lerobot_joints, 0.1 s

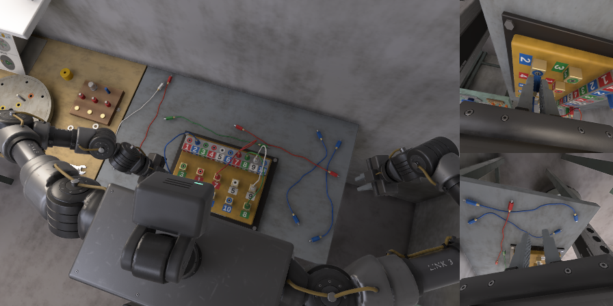R joints 90 64 -110 108 -65 11 19, 412 -380 196, -13 28 -95, -91 -42 0, 21. L joints 44 66 -99 128 -26 -16 34, 253 218 90, 0 -60 -80, 100 0 0, 12. Torso joints 896. Base. Camera 83 -101 1238, 27 13 -95, 32 -95 -4
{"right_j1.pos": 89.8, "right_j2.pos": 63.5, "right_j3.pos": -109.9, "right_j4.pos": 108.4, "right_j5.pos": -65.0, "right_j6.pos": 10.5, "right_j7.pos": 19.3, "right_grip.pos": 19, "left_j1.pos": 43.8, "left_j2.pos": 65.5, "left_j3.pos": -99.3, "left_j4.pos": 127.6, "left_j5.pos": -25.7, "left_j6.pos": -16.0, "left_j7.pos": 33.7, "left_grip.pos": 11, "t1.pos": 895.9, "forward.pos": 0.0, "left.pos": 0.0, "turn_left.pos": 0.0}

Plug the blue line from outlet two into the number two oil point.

{"right_j1.pos": 89.8, "right_j2.pos": 63.4, "right_j3.pos": -109.9, "right_j4.pos": 108.3, "right_j5.pos": -65.0, "right_j6.pos": 10.6, "right_j7.pos": 19.3, "right_grip.pos": 19, "left_j1.pos": 43.2, "left_j2.pos": 65.0, "left_j3.pos": -99.3, "left_j4.pos": 126.3, "left_j5.pos": -25.2, "left_j6.pos": -15.7, "left_j7.pos": 33.0, "left_grip.pos": 0, "t1.pos": 895.8, "forward.pos": -0.1, "left.pos": 0.0, "turn_left.pos": 0.0}
